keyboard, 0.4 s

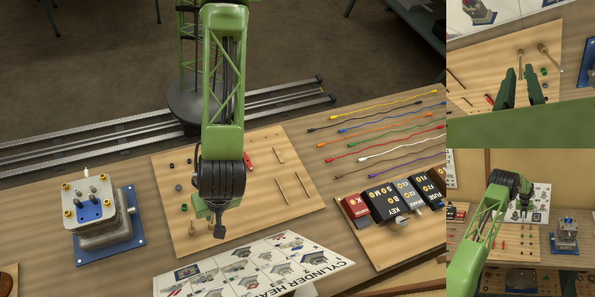R 39 743 249, 0 100 0, -94 0 -34, 20. Base. Camera 864, 8 85 53, 100 -9 0

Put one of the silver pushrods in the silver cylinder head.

> f1 x20
